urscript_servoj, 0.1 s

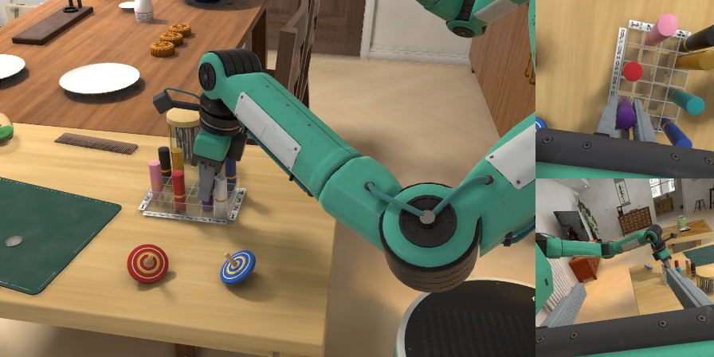R joints 14 54 4 117 -46 69 -46, 471 -261 321, 9 99 -7, 99 -10 -13, 110. L joints 57 29 -56 87 -130 95 42, 688 182 53, 22 1 -98, -4 -100 -2, 20. Torso joints 571. Camera 500 916 564, 10 -83 -55, -99 -13 1
servoj([0.2525, 0.9357, 0.0736, 2.0421, -0.7944, 1.2032, -0.8040]) # right
rq_move(0) # right
servoj([0.9881, 0.5054, -0.9709, 1.5232, -2.2636, 1.6494, 0.7346]) # left
rq_move(210) # left
set_torso([0.571])

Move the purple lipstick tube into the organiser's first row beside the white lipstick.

servoj([0.9825, 0.5050, -0.9742, 1.5195, -2.2678, 1.6401, 0.7333]) # left
rq_move(224) # left
